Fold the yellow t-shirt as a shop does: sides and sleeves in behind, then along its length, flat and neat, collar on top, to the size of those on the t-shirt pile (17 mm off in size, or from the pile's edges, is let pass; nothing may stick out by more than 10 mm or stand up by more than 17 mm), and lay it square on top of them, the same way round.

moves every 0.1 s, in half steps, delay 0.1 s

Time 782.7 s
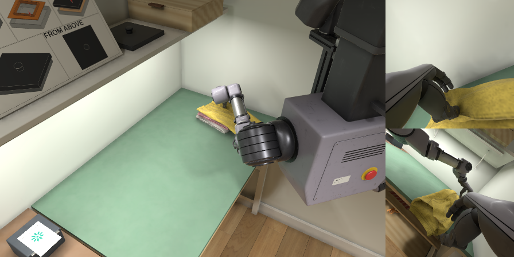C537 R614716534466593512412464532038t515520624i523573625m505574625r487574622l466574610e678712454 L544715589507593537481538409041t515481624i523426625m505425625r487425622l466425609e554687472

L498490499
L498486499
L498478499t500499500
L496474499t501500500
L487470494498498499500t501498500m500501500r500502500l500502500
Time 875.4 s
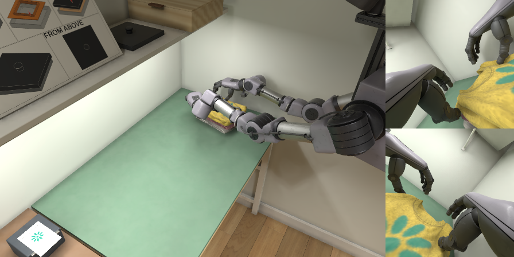C537 R537712599459588524424453544052t515513625i523580625m505581625r486581622l465581610e630681519 L507714580493583555517556419050t515485624i523421625m505420625r486420622l465420610e564669474

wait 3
Lt501501500
hold
L501500498
hold
hold
Lt499501500
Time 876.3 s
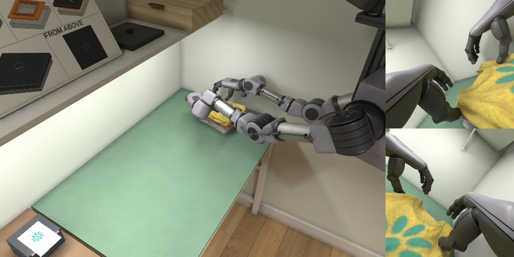C537 R537712599459588524424453544052t515513625i523580625m505581625r486581622l465581610e630681519 L507715580493583555517556419050t515486624i523421625m505420625r486420622l465420610e564670473

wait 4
L499500498
L497500495
L496500493
L496500493
L494500492498500499500
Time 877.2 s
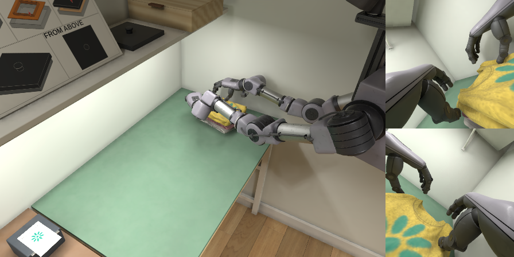C537 R537712599459588524424453544052t515513625i523580625m505581625r486581622l465581610e630681519 L506714578493583555517556419051t515486624i523421625m505420625r486420622l465420610e564671472

L495500490
L495498488498500499500
L499500489496500499500
L503498488496500499500t500502500i500498500m500498500r500498500l500498500
L513496485492500500500
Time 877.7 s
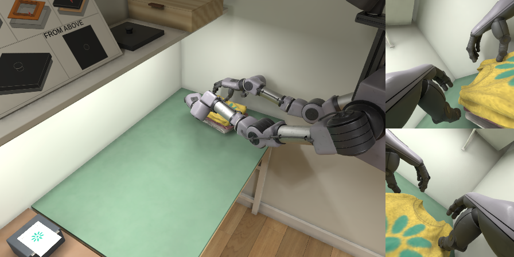C537 R537712599459588524424453544052t515513625i523580625m505581625r486581622l465581610e630681519 L506714575493584553517554417051t515486624i523420625m505420625r486420622l465419610e565674471

L522498482490500499500
L524498482490500497500t500502500i500497500m500498500r500497500l500498500
L524500484490500497500i500498500r500498500
L522502488488500498500t500504500i500496500m500496500r500496500l499497500
L524504490488502498500t500501500i500499500m500499500r500499500l500499500
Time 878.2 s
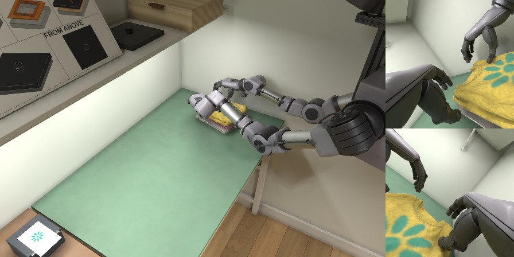C537 R537712599459588524424453544052t515513625i523580625m505581625r486581622l465581610e630681519 L511714571495589546518546413057t515489624i524417625m505417625r486417622l464417610e571680469

L521504494492502498500t500503500i500497500m500497500r500497500l499497500
R500500500 L516504494494500498500
L511502497
L508502502
L507500504
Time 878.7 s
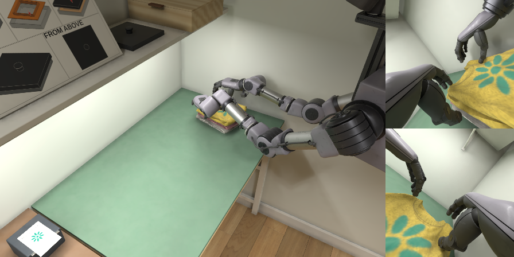C537 R537712599459588524424453544052t515513625i523580625m505581625r486581622l465581610e630681519 L516715569496591540518541410063t515492624i524414625m505414625r486414622l464413610e575683469

L507500506
L507500506
L505500506
L503500505
L503500503
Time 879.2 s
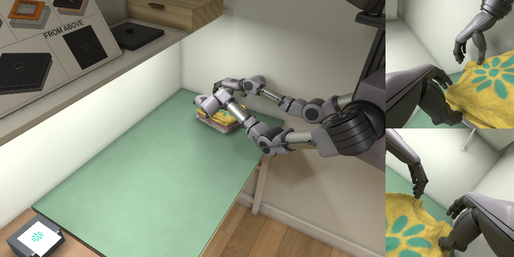C537 R537712599459588524424453544052t515513625i523580625m505581625r486581622l465581610e630681519 L517715571496591541518541410063t515492624i524414625m505414625r486414622l464413610e576682470

hold
L501500502
hold
hold
hold
hold
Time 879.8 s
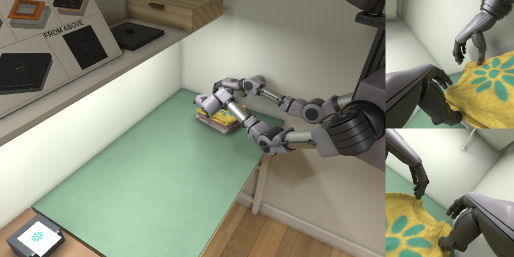C537 R537712599459588524424453544052t515513625i523580625m505581625r486581622l465581610e630681519 L518715571496591541518541410063t515492624i524414625m505414625r486414622l464413610e576682470

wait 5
L499500498
hold
R500498500 L497500497
R500496500 L497498495
R500492500 L496496493
R500490500 L494496492
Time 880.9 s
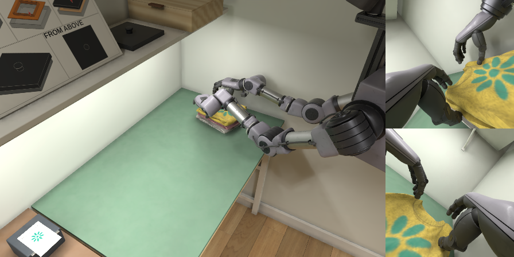C537 R537712599459588524424453544052t515513625i523580625m505581625r486581622l465581610e630681519 L517715571496591541518541410063t515492624i524414625m505414625r486414622l464413610e576682470

R500488500 L493494496
R500486500 L494492498
R498482499 L496486499
R496480499t500499500i500501500l500501500 L498478499
R495476496r500501500 L498470501502498501500
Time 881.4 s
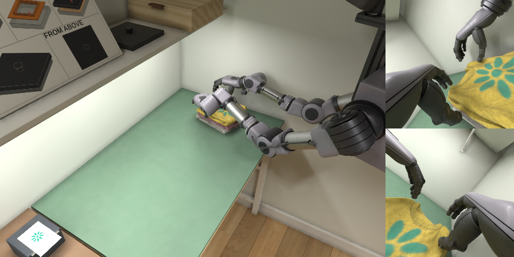C537 R537708599459588524424453544052t515513625i523580625m505581625r486581622l465581610e630681519 L516713569496591541518541410063t515492624i524414625m505414625r486414622l464413610e575683469

R493472494500498500500m500501500l500501500 L497462503
R493468496500496500500i500501500 L497458503502498499500
R491468495t500499500i500501500r500501500l500501500 L497454503504496499500
R491472495500498500500m500501500 L498458501
R495478494 L498466499502498499500
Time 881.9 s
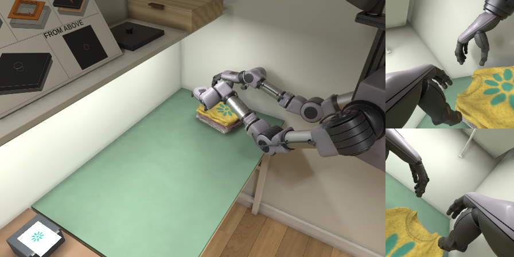C537 R535700598459588523423453543054t515512625i524581625m505582625r486582622l465582610e628679519 L515702570495590543520543412063t515492624i524414625m505414625r486414622l464413610e576681471

R497484497500498500500 L499476502
R496490499 L499484502
R498496499
hold
hold
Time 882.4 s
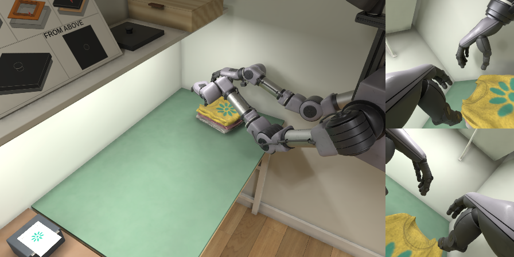C537 R534697597458588522423453542055t515512625i524582625m505582625r486582622l464583610e627678519 L515696570495590544521544413063t515492624i524414625m505414625r486414622l464413610e575680471

hold
R502500501 L499502504
R504502499 L498504508502498501500i500501500
R507506496499500498500 L497506516
R511510493497500495500 L498510522t500499500r500501500l500501500
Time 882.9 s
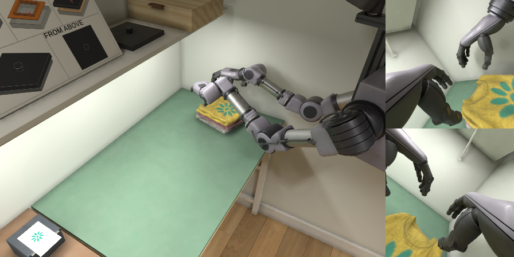C537 R535697597459588522422453542055t515512625i524582625m505582625r486582622l464583610e627678518 L514697571495590544522544413063t515492624i524414625m505414625r486414622l464413610e575680472

R514512494 L495512532502500501500i500501500m500501500l500499499
R517516492497500495500 L494516536502498501500t500498500i500502500m500502500l500501500
R519518491497500495500 L495520538502498501500t501496500i500502500m500501500r500502500l500502500
R517518491497500495500 L495520538504498501500t501492500i500505500m500502500l501503500
R514520494 L495520532t500499500i500501500m500501500
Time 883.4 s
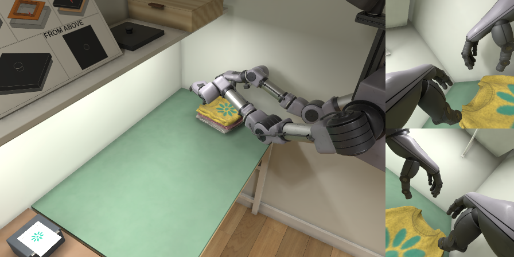C537 R539701594462590520421457543055t515512625i524582625m505582625r486582622l464583610e629681516 L513701581494589545522545414059t515490624i524416625m505415625r486415622l464415610e572673476

R512520495499500498500 L495520524
R509522497 L497520516i500498500
R505520497 L500520508t500502500
R502518499 L499522502
R502520499 L499520502
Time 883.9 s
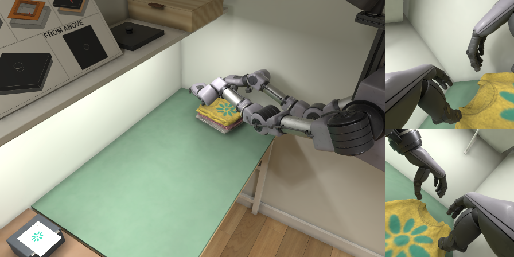C537 R542706593464591520420459543055t515512625i524582625m505582625r486582622l464583610e631684515 L512707585494588546523546414058t515489624i524417625m505416625r486416622l464416609e569665480

R502520501 L499520502
R502518501 L500518500
R502512501 L500514500
R501510498 L500510500502500501500
R500506500 L500506500
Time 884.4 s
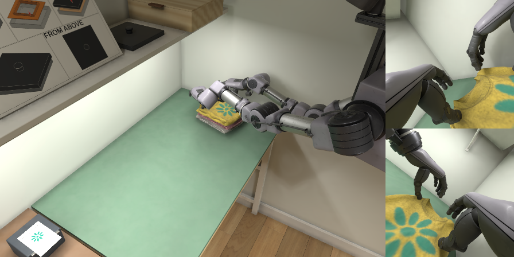C537 R542711593464591520420459544055t515512625i524582625m505582625r486582622l464583610e632685514 L512711586493588547523547415058t515489624i524417625m505416625r486416622l464416609e567662480

R500504500 L501506498
L498504499
R500502500
L497500497
L495502496
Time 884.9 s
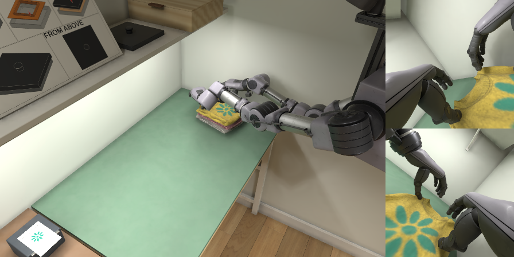C537 R542712593464591520420459544055t515512625i524582625m505582625r486582622l464583610e632685514 L512712586493588547523547415058t515489624i524417625m505416625r486416622l464416609e567661480

L495502496
R499500502 L493500496t499502500
hold
L497502497
hold
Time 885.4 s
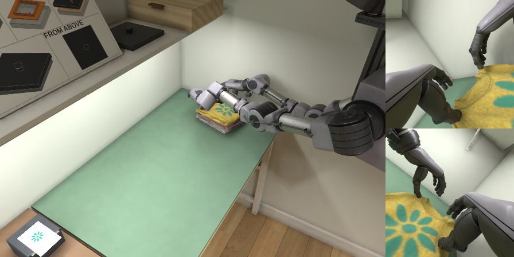C537 R542712593464591520420459544055t515512625i524582625m505582625r486582622l464583610e632685515 L511712585493588547523547415058t516489624i524417625m505416625r486416622l464416609e566661480

L498500499
R501498498 L500498500t498502500
R501494498 L500494500
R500490500 L501492498t498502500
R500486500 L501488498t499502500
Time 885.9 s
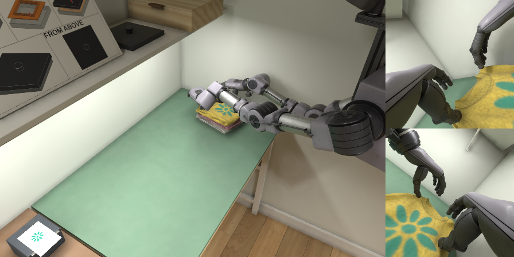C537 R542711593464591520420459544055t515512625i524582625m505582625r486582622l464583610e632685514 L510712585493588547523547415059t515490624i524417625m505416625r486416622l464416609e566661480

R500482500 L501482498
R498480499 L501478496
R494474498 L503474488498500499500t501499500
R492470498500498500500 L503468482t501500500i500499500m500499500r500499500l500499500
R490466497 L504462474498502499500
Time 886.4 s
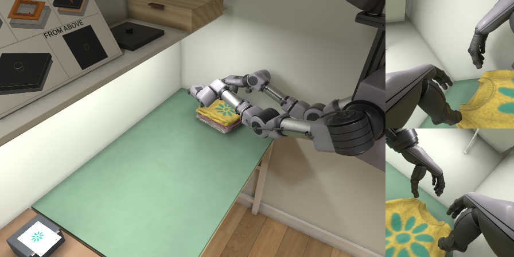C537 R541704593464591519420459543055t515512625i524582625m505582625r486582622l464583610e631684515 L511705582494589546523546414060t515491624i524417625m505416625r486416622l464416609e570669477

R488462498 L505460470496502499500i500498500l500499500
R486462498501498502500 L505460470m500499500l500499500
R488470497 L503466476498502499500
R494480498 L503476482
R496486499 L501486490
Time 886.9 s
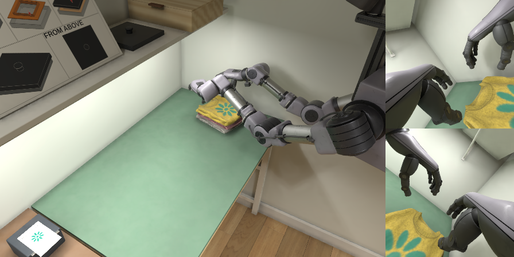C537 R539696592462591520420458542055t515512625i524582625m505582625r486582622l464583610e628681515 L512696575495589544522544413061t515491624i524415625m505415625r486415622l464414609e572675474

L501494496498500499500
hold
hold
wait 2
R500500500t500498500i500502500m500501500r500502500l500501500 L500498500t500502500i500499500m500499500r500498500l500499500
R499498502 L501498498
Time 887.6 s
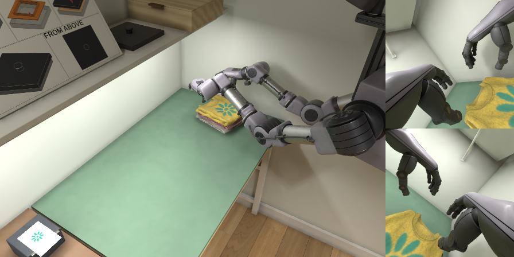C537 R538695592462591520420458542055t515512625i524582625m505582625r486582622l464583610e628680515 L512695574495590544522544413061t515491624i524415625m505415625r486415622l464414609e572675474

R498494501t500495500i500505500m500505500r500505500l500501500 L501496498t500505500i500496500m500496500r500495500
R498492501t500498500i500501500m500502500r500501500l500501500 L503494497t500501500i500499500m500498500r500499500l500499500
R497492503t500496500i500504500m500504500r500504500l499505500 L505490497t500504500i500496500m500496500r500496500
R497490503t500498500i500502500r500501500l499503500 L505490497t500501500i500499500m500499500r500499500l500500501
R497490503t500495500i500505500m500505500r500505500l499505499 L503490497t500505500i500495500m500495500r500495500l500498500
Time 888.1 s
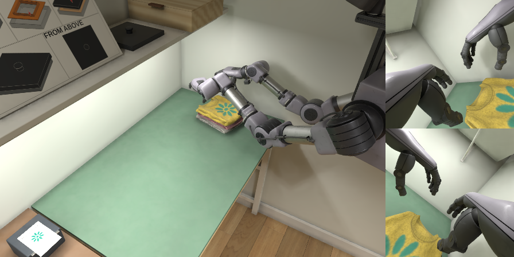C537 R538694593463591519420458542062t515508625i524585625m505586625r486586622l464585610e627679516 L513693574495590544522544413068t515494624i524412625m505412625r486412622l463413609e573676474

R495488503t500498500i500502500m500502500r500502500l500501500 L503490497t500502500i500499500m500499500r500499500l500499500
R495488503t500495500i500504500m500504500r500505500l499504499 L505490497t500505500i500496500m500496500r500496500l499495498
R497490503t500498500i500502500m500502500r500502500l500501500 L505490497t500502500i500498500m500498500r500499500
R497492503t500495500i500505500m500505500r500505500l499504498 L505490497t500505500i500495500m500495500r500495500l499494498
R497492503t500498500i500502500m500502500r500502500l500502499 L503492497t500501500i500498500m500498500r500498500l500498499
